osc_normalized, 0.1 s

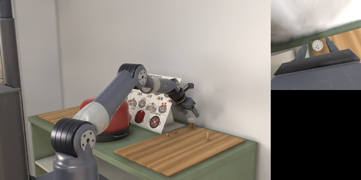R 848 170 88, 67 0 -74, 0 -100 0, 66. Base. Camera -441 -880 562, 64 74 -20, 75 -66 -3

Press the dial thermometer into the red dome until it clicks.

[-0.007, -0.006, -0.053, 0.000, 0.000, 0.000, -0.21, 0.000, 0.000, 0.000]
